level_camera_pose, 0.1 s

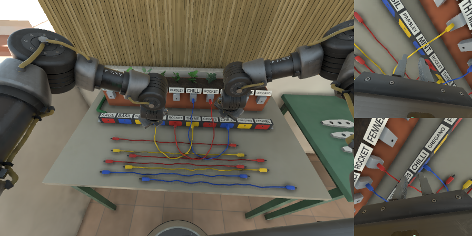R 230 506 480, 19 86 47, 72 20 -66, 29. L -109 514 445, -15 85 50, 79 -20 58, 29. Base. Camera 649, 0 75 67, 100 0 0
R557627370519586547572520434029 L473629361485585550579480558029 B500500500

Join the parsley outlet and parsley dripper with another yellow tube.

R560628363529587540561516422025 L465629357475586544568484571027
